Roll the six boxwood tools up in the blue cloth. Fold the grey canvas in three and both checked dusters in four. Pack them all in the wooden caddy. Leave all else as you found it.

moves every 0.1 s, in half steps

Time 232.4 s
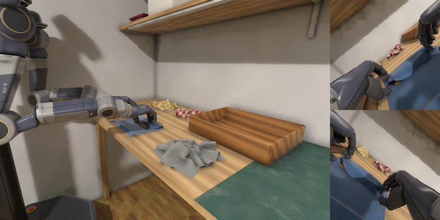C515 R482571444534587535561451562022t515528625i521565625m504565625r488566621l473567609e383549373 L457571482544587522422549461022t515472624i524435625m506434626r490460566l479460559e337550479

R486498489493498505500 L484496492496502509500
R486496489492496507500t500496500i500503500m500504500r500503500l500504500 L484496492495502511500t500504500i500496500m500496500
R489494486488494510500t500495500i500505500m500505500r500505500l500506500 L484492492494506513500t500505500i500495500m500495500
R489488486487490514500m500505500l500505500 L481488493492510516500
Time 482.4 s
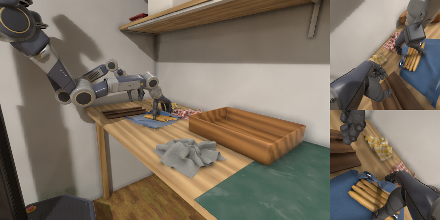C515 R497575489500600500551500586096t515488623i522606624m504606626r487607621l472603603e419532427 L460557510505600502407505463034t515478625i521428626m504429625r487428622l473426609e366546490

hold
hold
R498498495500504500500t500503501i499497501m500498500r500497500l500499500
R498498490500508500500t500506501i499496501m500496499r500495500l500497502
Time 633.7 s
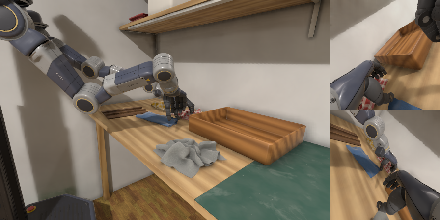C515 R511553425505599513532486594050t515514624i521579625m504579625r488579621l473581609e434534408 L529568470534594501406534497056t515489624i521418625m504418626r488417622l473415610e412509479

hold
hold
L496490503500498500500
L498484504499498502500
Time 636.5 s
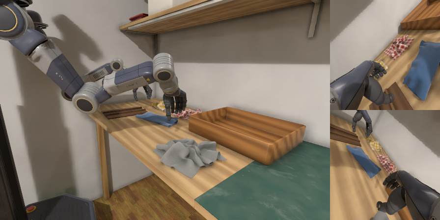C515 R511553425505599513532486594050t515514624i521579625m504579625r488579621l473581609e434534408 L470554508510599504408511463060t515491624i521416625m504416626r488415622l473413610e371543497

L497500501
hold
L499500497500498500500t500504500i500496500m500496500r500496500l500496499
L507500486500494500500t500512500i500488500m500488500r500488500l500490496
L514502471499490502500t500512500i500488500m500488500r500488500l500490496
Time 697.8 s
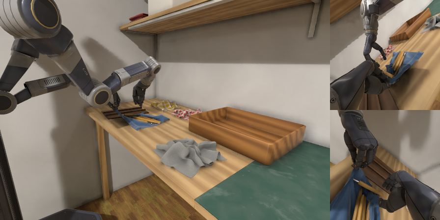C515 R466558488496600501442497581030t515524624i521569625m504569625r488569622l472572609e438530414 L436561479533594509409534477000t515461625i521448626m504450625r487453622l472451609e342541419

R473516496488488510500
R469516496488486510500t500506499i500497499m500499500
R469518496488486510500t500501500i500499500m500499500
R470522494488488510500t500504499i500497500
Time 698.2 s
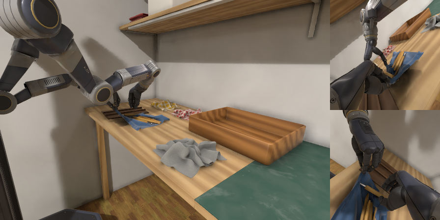C515 R459562487489599491434499575022t515529624i521566625m504567625r488567622l472569609e439528416 L436561479533594509409534477000t515461625i521448626m504450625r487453622l472451609e342541419

R478520494491490509500t500498500i500501500
R484520497493492505500i500501500
R492522498t500497501
R496522498
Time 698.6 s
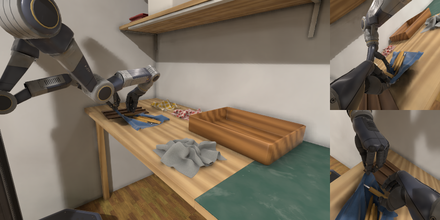C515 R457566487486598486431500572023t515528624i521566625m504566625r488567622l472569609e440526417 L436561479533594509409534477000t515461625i521448626m504450625r487453622l472451609e342541419

R499522497
R499522497
R501520498
R501514498
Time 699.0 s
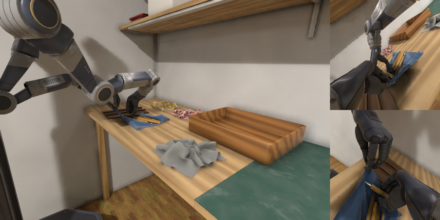C515 R457572487486598486431500572024t515527624i521566625m504566625r488567622l472569609e440527416 L436561479533594509409534477000t515461625i521448626m504450625r487453622l472451609e342541419

R499506497
hold
hold
hold
hold
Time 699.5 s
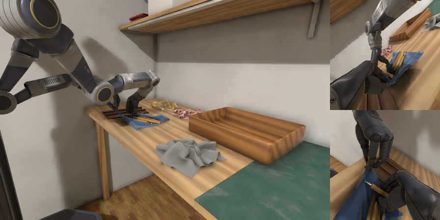C515 R457572487486598486431500572024t515527624i521566625m504566625r488567622l472569609e440528416 L436561479533594509409534477000t515461625i521448626m504450625r487453622l472451609e342541419

Rt500501500r500499500l500499500
Rt500506500i500496500m500495500r500495500l500495500
Rr500495500
Rt500505500i500496500m500495500r500495500l500495500
Rt500505500i500496500m500495500r500495500l500495500
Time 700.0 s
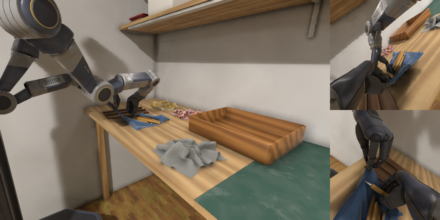C515 R457572487486598486431500572015t515532625i521562625m504561625r488562622l472564609e440528416 L436561479533594509409534477000t515461625i521448626m504450625r487453622l472451609e342541419

Rt500505500i500496500m500495500r500495500l500495500
Rt500501500i500495500m500499500r500495500l500495500
Rt500500499i500497500r500494500l500495500
Rt501514496i500494498m500496498r500498499l500496500
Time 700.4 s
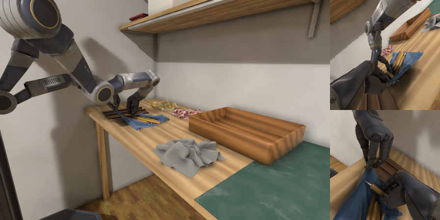C515 R457572487486598486431500572012t515532625i521559626m504559625r488556622l472557609e440528416 L436561479533594509409534477000t515461625i521448626m504450625r487453622l472451609e342541419

Rt502525491i499490496m500493497r500496498
Rt503532487i499486494m500491497r500495498
Rr500496499
hold
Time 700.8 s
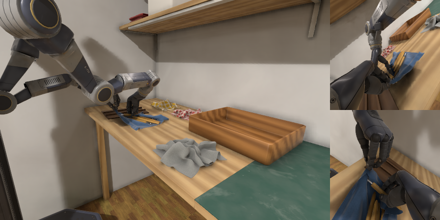C515 R457572487486598486431500572008t516536625i521559625m503557625r487555622l472556609e440528416 L436561479533594509409534477000t515461625i521448626m504450625r487453622l472451609e342541419

Rr501496498l500499500
hold
hold
hold
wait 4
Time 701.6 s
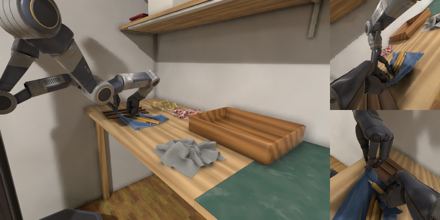C515 R457572487486598486431500572008t516536624i521559625m503557625r488554621l472555609e440528416 L436561479533594509409534477000t515461625i521448626m504450625r487453622l472451609e342541419

R500498500 L496502494
R500496500503500499500 L495506488
R501492498504500497500 L494508486500498500500
R501492498504500497500 L492508485
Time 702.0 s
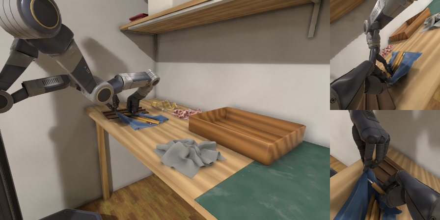C515 R457572487487598488431500572008t516536624i521559625m503557625r488554621l472555609e440528416 L436562478533594509409534476000t515461625i521448626m504450625r487453622l472451609e340540417

R501492498504500497500 L490508484500498500500
R500492500502500496500 L490510484500496500500
R502494501502500496500 L492510485
R502494501504500497500 L494508486500498500500
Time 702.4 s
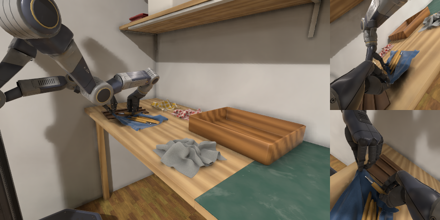C515 R458570487489599490431500572007t516536624i521559625m503557625r488553621l472555609e439528416 L434565474533594509410534474000t515461625i521448626m504450625r487453622l472451609e337537414

R503494499504500497500 L495506488
R504494502504500497500 L492504489500498500500
R504496502504500497500 L493504492
R505494503504500497500 L493504492499498502500
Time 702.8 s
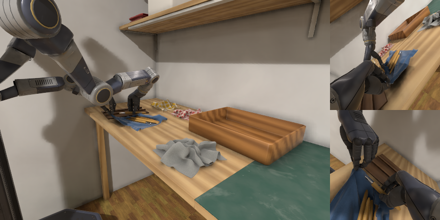C515 R458569488491599492431500572007t516536624i521560626m503557625r488553621l472555609e439529415 L432566473532594510410534473000t515461625i521448626m504450625r487453622l472451609e335534411

R505496504502500496500 L495504493
R506496505502500496500 L495502493501498503500
R506496505504500497500 L495504491501498503500
R505496503504500497500 L496502494499498502500
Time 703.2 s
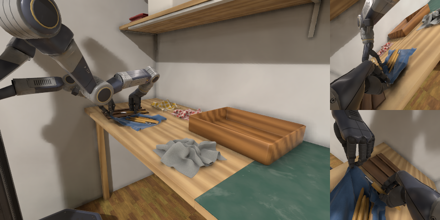C515 R460569490494600494431500572007t516536624i521560626m503557625r488553621l472555609e439528416 L431567471530595510410532472000t515461625i521448626m504450625r487453622l472451609e334533409

R504496502504500497500 L495502496499498502500
R504496502 L497500496499498502500
L497500496
hold
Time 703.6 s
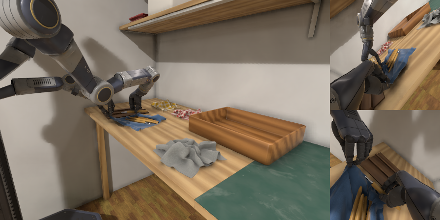C515 R461568490495600495431500572007t516536624i521560626m503557625r488553621l472555609e440528416 L431567471529595510410531470000t515461625i521448626m504450625r487453622l472451609e335532409

hold
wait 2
R500492500502506496500 L499506497499498502500
R501484503505514494500 L500512496497494505500
R503480504505518494500 L500516496498492508500e505500498
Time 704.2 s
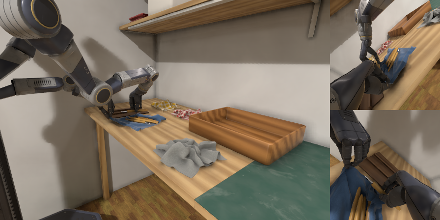C515 R461567491497600497435500576007t516536624i521560626m503557625r488553621l472555609e438529415 L431569471527596509410529468000t515461625i521448626m504450625r487453622l472451609e336532408

R503480504505520494500 L498518495498492508500e502502501
R504482506504522495500 L498514495497492505500e504502502
R505486509501524498500 L499510497497494505500e504504502
R508488511500528500500 L499508497499496506500e504506506
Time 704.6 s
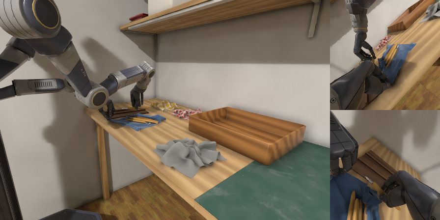C515 R462563493500600500448500586007t516536624i521560626m503557625r488553621l472555609e435531413 L431572470522597509410524463000t515461625i521448626m504450625r487453622l472451609e336532408

R509492509500530500500 L500508496499496506500e503506508
R507492508500532500500 L498506495497498505500
R509492509501532498500 L498504495497498505500
R507494508501526498500 L499504497498498504500
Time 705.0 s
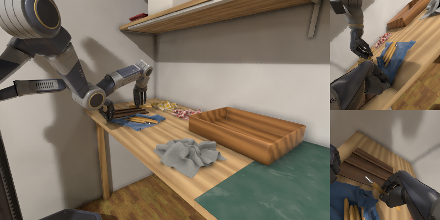C515 R465561495500600500470500595007t516536624i521560626m503557625r488553621l472555609e432533412 L430574469517598508410519460000t515461625i521448626m504450625r487453622l472451609e337533409

R504496506500520500500e488498503 L499504497498498504500e500506509
hold
R500496500
R501498498501500498500
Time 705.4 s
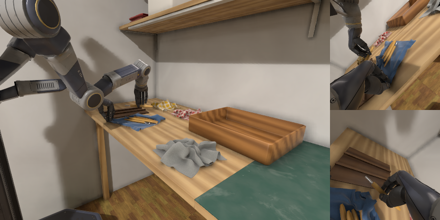C515 R465561496500600500479500598007t516536624i521560626m503557625r488553621l472555609e431533413 L430574469516598507410517459000t515461625i521448626m504450625r487453622l472451609e337534410

hold
hold
Lt503472487i498517493m501505497r500499500l500498501
Lt502488494i500501499m500496499r500492500l498493501
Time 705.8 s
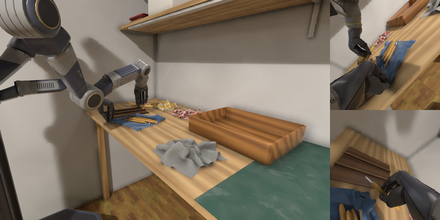C515 R465561496500600500479500598007t516536624i521560626m503557625r488553621l472555609e431533412 L430574469516598507410517460000t515460625i523448626m504450625r487452622l472450609e337534410

Lt500506499i499490500m500486501r499483500l499485501
Lt500514500i498485500m500488500r500485500l500482500
Lt500518501i498483500m500485501r501492499l501489500
Lt500511500i499491499m500492500r501493500l501493499
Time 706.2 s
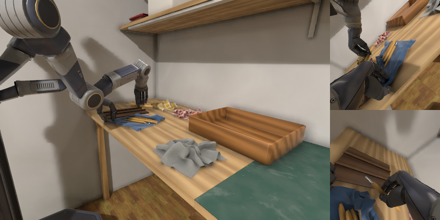C515 R465561496500600500479500598007t516536624i521560626m503557625r488553621l472555609e431533412 L430574469516598507410517460024t515472624i521432626m504434625r488437621l472433610e337534410

Lt500504500i500498499m500496500
hold
hold
Lt500499500
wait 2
R494498504500508500500 L499490497501502498500
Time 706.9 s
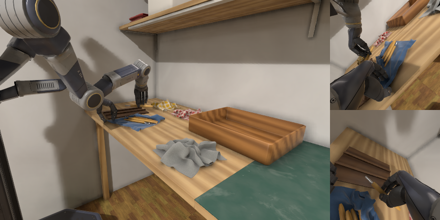C515 R465561496500600500479500598007t516536624i521560626m503557625r488553621l472555609e431533412 L430574469516599507410517460026t515474624i521432625m504432625r488432622l472430609e337534410

R490498511500516500500 L497480496
R488500516500522500500 L495474497501502498500
R487500518500526500500 L495472497502504496500
R484500519500528500500 L495472497502504496500
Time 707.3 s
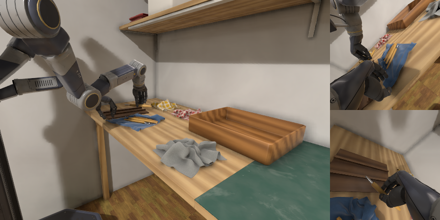C515 R463561500500600500495500600007t516536624i521560626m503557625r488553621l472555609e428533412 L430569469518598508410519462026t515473624i521432625m504432625r488432622l472430609e335534410

R483500521500528500500 L495472497502504496500
R482502523500528500500 L490474502502504496500
R481502524501530498500 L488476507500506496500
R480502528501534498500 L483478512500508496500
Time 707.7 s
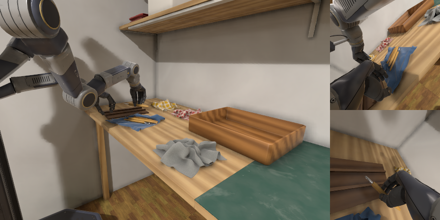C515 R460562505500600500517500599007t516536624i521560626m503557625r488553621l472555609e424532413 L428564470521597508409522465026t515473624i521432625m504432625r488432622l472430609e334533411

R478504532500536500500 L478478518502508496500
R477504533500536500500 L473478524502510496500
R476504531500534500500 L471480528502510496500
R477504529503532499500 L471482528502508496500
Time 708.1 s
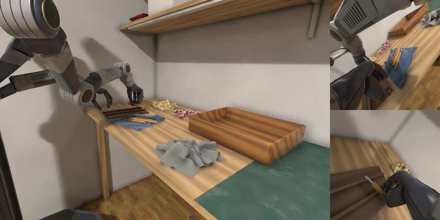C515 R455563512500600499543501591007t516536624i521560626m503557625r488553621l472555609e420529417 L423559475524597507407526472026t515473624i521432625m504432625r488432622l472430609e332534414

R479506525503532499500 L472484526502508496500
R483506521500528500500 L474484525501506498500
R487506518500522500500 L477486524501504498500
R489508513500518500500 L479490525
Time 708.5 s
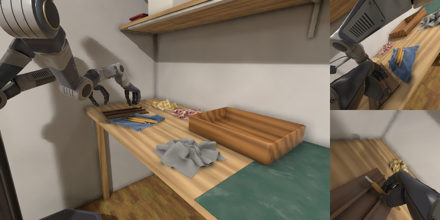C515 R451565518500600500560500580007t516536624i521560626m503557625r488553621l472555609e418525421 L417556481527596507407528477026t515473624i521432625m504432625r488432622l472430609e335537416

R492512507500514500500 L480492523
R493514505502512501500 L481492522
R494516504502510501500 L481492522
R494518504500508500500 L483494521
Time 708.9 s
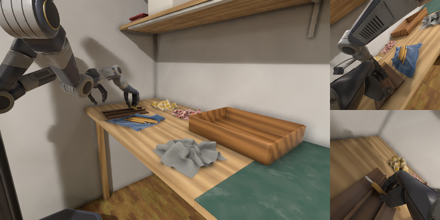C515 R449568520500600500568500573007t516536624i521560626m503557625r488553621l472555609e418523422 L413554487527596507407528477026t515473624i521432625m504432625r488432622l472430609e339539418

R496516505500508500500 L487494518
R498512504501508498500 L489494514
R497510501 L490496511
R497506496500502500500t502529487i499484494m501492496r500499500 L494498504
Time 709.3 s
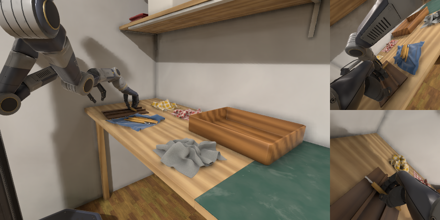C515 R449571521501600500572499570007t516536624i521560625m503557625r488553620l472555609e419521424 L410553491527596507407528477026t515473624i521432625m504432625r488432622l472430609e342542421

hold
hold
R499502497t501522491i500488495m501494497
R499500497t500508498i501496499m500498499r500499500
Rt500499500i500501500m500501500r500501500l500501500
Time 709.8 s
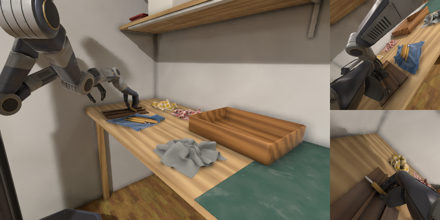C515 R449571521501600500572500570008t516536624i520560625m504558625r488553621l472555609e419521424 L410553491527596507407528476026t515473624i521432625m504432625r488432622l472430609e342542421

R497500496t500498500i500502500m500502500r500502500l500503500
Rt500497500i500503500m500503500r500504500l500504500
Rt500496500i500504500m500504500r500505500l500505500
Rt499494500i500506500m500506500r500510500l500508500
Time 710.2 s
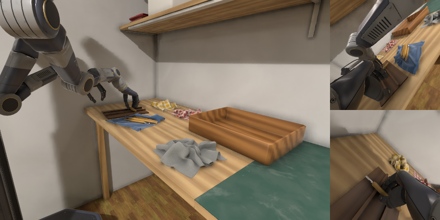C515 R449571521500600500572500570015t516532625i520563626m503561625r488557621l472559609e418521424 L410553491527596507407528477026t515473624i521432625m504432625r488432622l472430609e342542421

Ri501502500r500509501l500508500 L499498497
Rt499498500l500507500
hold
hold
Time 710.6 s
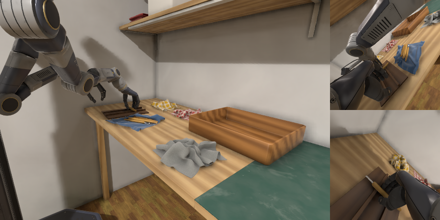C515 R449571521500600500572500570022t515528625i521565626m503565625r487566622l472568609e418521424 L410553491527596507407528476026t515473624i521432625m504432625r488432622l472430609e342542421

hold
R502498496
hold
R500498496
Rm501500500
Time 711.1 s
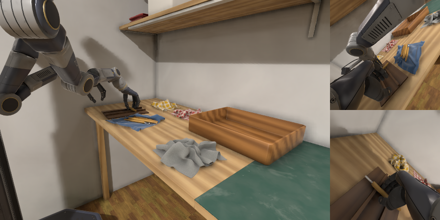C515 R449571521500600500572500570022t515528625i521565626m503565625r487566622l472568609e418521424 L410553491527596507407528477026t515473624i521432625m504432625r488432622l472430609e342542421

hold
hold
R502482496t500496500i500504500m500504500r500504500l500504500
R502464496500498500500
R502458496500494500500e490496502
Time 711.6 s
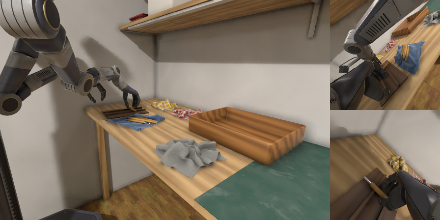C515 R449568521500600500571500570028t515526625i521568626m504568625r487569622l472571609e418521424 L410553491527596507407528476026t515473624i521432625m504432625r488432622l472430609e342542421

R505460494500494500500r500502500l500502500 Lt500504500i500496500m500496500r500496500l500495500
R510466489500492500500 L501498498
R516476486500486500500 L503498499t500504500
R527480477500480500500 L505498498499498502500
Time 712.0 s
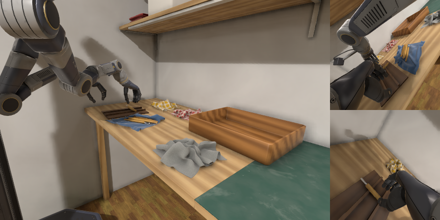C515 R451561519500600500566500575030t515524625i521569626m504569625r487570622l472572609e417522423 L410553491527596507407528477034t515477624i521429625m504428625r488428622l472426609e342542421

R535480468500476500500 L507498499500496504500
R543484463500472500500 L507498499500496504500
R546486460500470500500 L510498498
R550486457500468500500 L513496500498496504500
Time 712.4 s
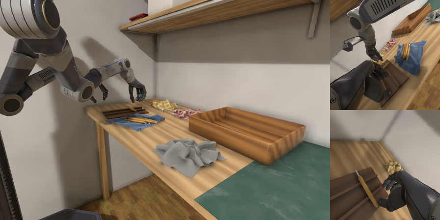C515 R460557512500600500549500587030t515524625i521569626m504569625r487571622l472572609e420527419 L412553491524597507407525474035t515478624i521428625m504428625r488428622l472426609e342543423

R550488456500466500500 L513496500500494504500
R550492457500468500500 L513498500500494504500
R547496458500468500500 L516500499497494505500
R543498461500470500500 L522498500497494507500
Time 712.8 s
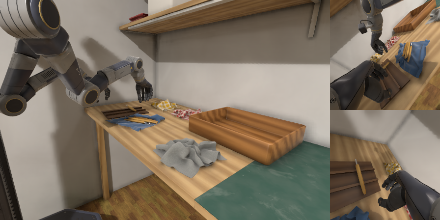C515 R471555503500600500526500597030t515524625i521569626m504569625r487571622l472572609e427530416 L415553492520598506407521470035t515478624i521428625m504428625r488428622l472426609e344545426

R543500463500472500500 L527498500498494508500
R545502462502472501500e527498500 L535498501497492510500
R546504460502472501500 L542500500497490512500
R543504461500470500500 L549500499496488513500
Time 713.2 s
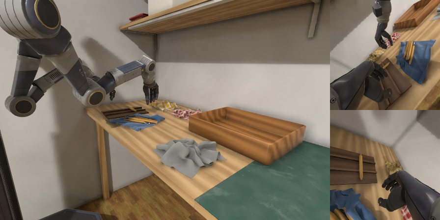C515 R481556495500600501505499600030t515524625i521569626m504569625r487571622l472572609e433530415 L423553492512599505408513463035t515478624i521428625m504428625r488428622l472426609e349548435

R543506461500470500500 L554498499493486514500
R541508462502472501500 L556498498493484514500
R537508465502474501500 L558498499493484514500
R532508471501476498500 L556500498493486514500
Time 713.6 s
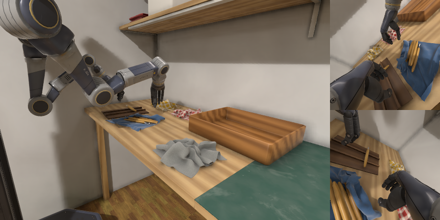C515 R489558488499600502485498599030t515524625i521569626m504569625r487571622l472572609e442529414 L433553493502600501411502454035t515478624i521428625m504428625r488428622l472426609e361551449

R526508475501476498500 L556502498491486514500
R520510477500476500500 L557504497490482515500
R519510480500478500500 L560508496490480515500
R517512484502478501500 L563518493488478516500
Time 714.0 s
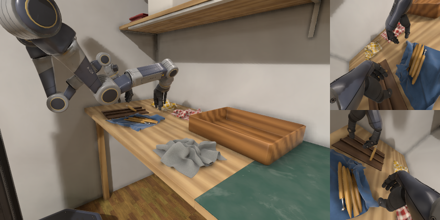C515 R495560482500600502465498594030t515524625i521569626m504569625r487571622l472572609e448527414 L447554492489599492420487442035t515478624i521428625m504428625r488428622l472426609e376549458

R514516485502478501500 L563524493486476515500
R511516486500480500500 L561526494487476514500
R509514486500482500500 L556526494487478514500
R508512488500486500500 L547522494490482511500
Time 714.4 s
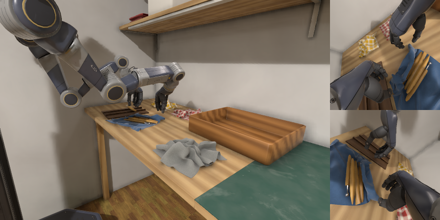C515 R498564479499600502451497587030t515524625i521569626m504569625r487571622l472572609e454524413 L461560490480596479434471431035t515478624i521428625m504428625r488428622l472426609e390544463

R506508492500490500500 L536516495492486507500
R502502496500494500500 L517506497
L504500497
hold
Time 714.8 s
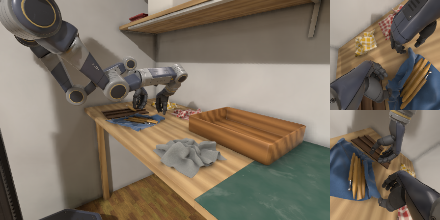C515 R499565478498600502447497584030t515524625i521569626m504569625r487571622l472572609e456523413 L466562490478594474440466428035t515478624i521428625m504428625r488428622l472426609e395541464

hold
hold
hold
R498500499 L499500502
hold
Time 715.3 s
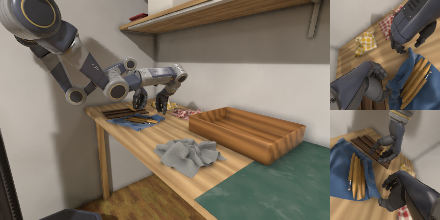C515 R499566479499600502447497585030t515524625i521569626m504569625r487571622l472572609e456523413 L466563490478594474439466428035t515478624i521428625m504428625r488428622l472426609e395542464

hold
hold
R498510499 L498508499
R498522499 L498518499
R497530496 L498526499
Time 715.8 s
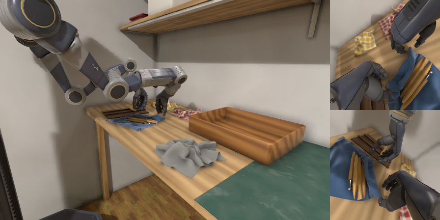C515 R499568479498600502447497585030t515524625i521569626m504569625r487571622l472572609e456523413 L466565490478594474439466428035t515478624i521428625m504428625r488428622l472426609e394542464

R499532497 L498528499500498500500
R498530499 L499524497
R498522499 L499518497
R496510498 L498510499
